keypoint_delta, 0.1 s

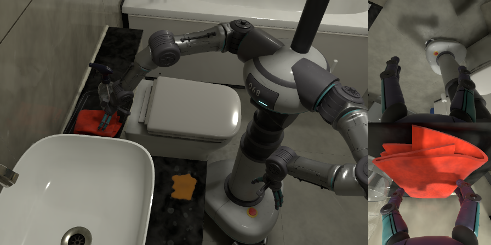R -260 943 790, -50 87 1, -3 0 -100, 78, tips 0 -45 96, 8 44 97, -8 44 97. L 274 868 456, 0 100 0, -64 0 77, 83, tips 0 50 96, 8 -49 97, -8 -49 97. Camera 1609, 3 77 64, 100 -4 0

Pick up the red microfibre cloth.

R494516501499501496499501505t500500500i500500500m500500500 L500500500
